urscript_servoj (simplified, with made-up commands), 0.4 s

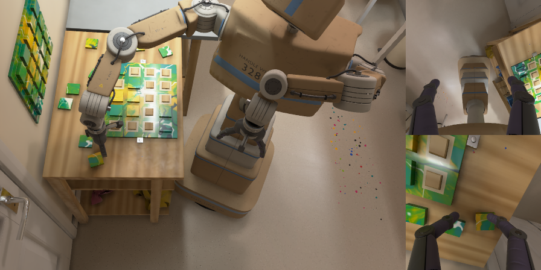R joints 89 43 -111 55 -72 12 63, 450 -466 56, -1 1 -100, 76 65 -1, 52, tips 0 -35 146, 0 34 147. L joints 131 -12 -107 81 -71 43 -86, 347 -2 295, 0 0 -100, 0 -100 0, 126, tips 0 75 146, 0 -74 147. Torso joints 524. Base. Camera 892 -62 1328, -45 -6 -89, -38 92 14
right: servoj([1.5590, 0.7467, -1.9337, 0.9585, -1.2507, 0.2075, 1.1082])
right: rq_move(149)
right: set_thumb([0.000, -0.035, 0.146])
right: set_index([0.000, 0.034, 0.147])
left: servoj([2.2900, -0.2055, -1.8623, 1.4070, -1.2406, 0.7465, -1.5049])
left: rq_move(0)
left: set_thumb([0.000, 0.075, 0.146])
left: set_index([0.000, -0.074, 0.147])
set_torso([0.524])
set_base([0.000, 0.000, 0.0000])

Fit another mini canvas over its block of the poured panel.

right: servoj([1.4855, 0.3862, -2.4987, 0.3706, -0.9752, 0.8155, 1.0879])
right: rq_move(148)
right: set_index([0.000, 0.033, 0.147])
left: servoj([2.2912, -0.2086, -1.8606, 1.4053, -1.2416, 0.7483, -1.5036])
set_base([0.000, 0.000, 0.0002])
